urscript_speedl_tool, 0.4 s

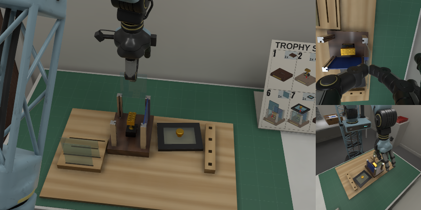R -50 731 888, 0 99 11, 10 -11 99, 0, tips 0 -11 175, 30 97 176, 0 8 177, -30 94 177. Camera 963, 2 70 72, 100 -3 0

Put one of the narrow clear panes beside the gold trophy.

speedl(in_tool([0.000, 0.000, 0.015, 0.00, 0.00, 0.00]), a=5)
rq_move(255)
set_thumb([0.000, 0.000, 0.000])
set_index([0.000, 0.000, 0.000])
set_middle([0.000, 0.000, 0.000])
set_ring([0.000, 0.000, 0.000])
